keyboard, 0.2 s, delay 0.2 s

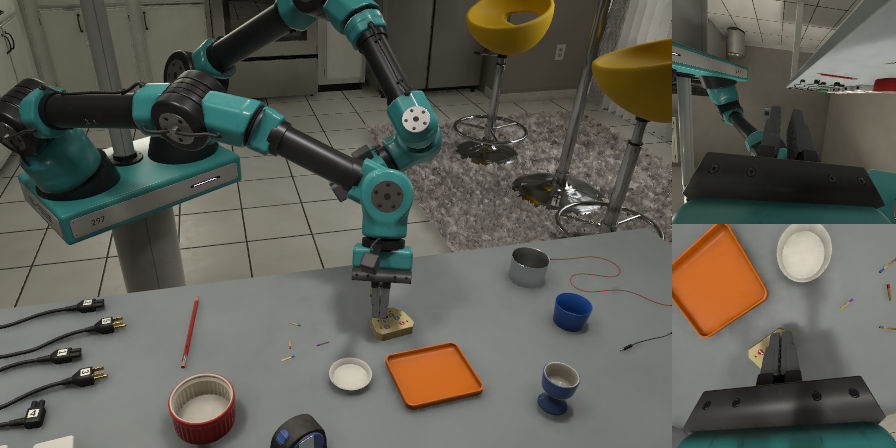R 77 596 696, -4 91 -41, -100 0 10, 1. L 11 525 974, -85 49 -21, 19 -8 -98, 12. Camera 1451, 0 53 85, 100 -1 0

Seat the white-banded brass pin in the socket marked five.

R> f3 x1
